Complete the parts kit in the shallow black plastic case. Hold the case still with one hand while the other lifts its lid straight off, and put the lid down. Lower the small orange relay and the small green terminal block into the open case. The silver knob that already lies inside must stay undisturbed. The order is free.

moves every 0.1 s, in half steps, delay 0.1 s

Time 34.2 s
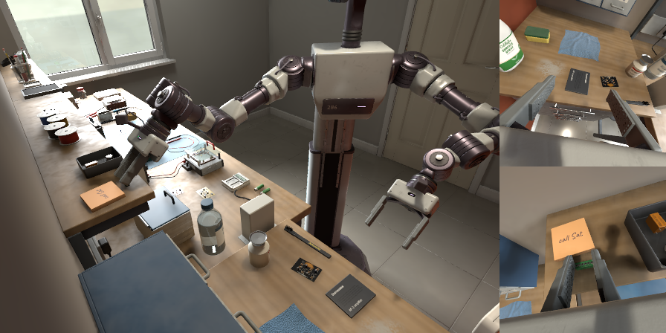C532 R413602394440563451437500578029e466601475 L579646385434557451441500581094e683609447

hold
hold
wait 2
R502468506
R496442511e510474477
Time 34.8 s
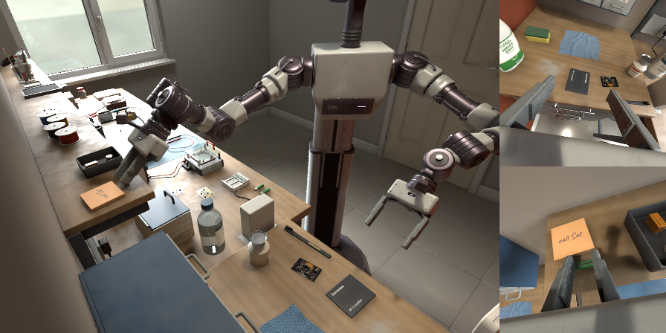C532 R413602394439563451437500578029e466601475 L579646385434557451441500581094e683609447

R482422526e509470476
R467430542e502470489
R442450563500500500500e482478513
R424476579e470492533
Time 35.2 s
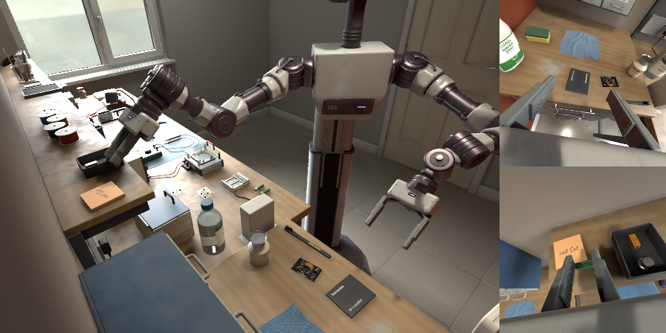C532 R409590398440563451437500577029e468596471 L579646385434557451441500581094e683609447

R420498583
R428508577
R448516557
R470520537
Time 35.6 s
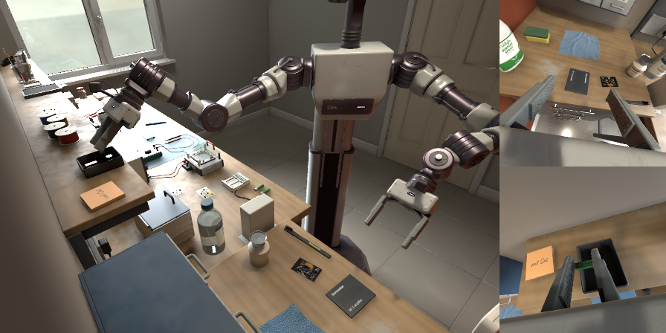C532 R393589414440563451437500577029e462595479 L578645385434557451441500581094e683609447

R489516518
hold
hold
R505496504
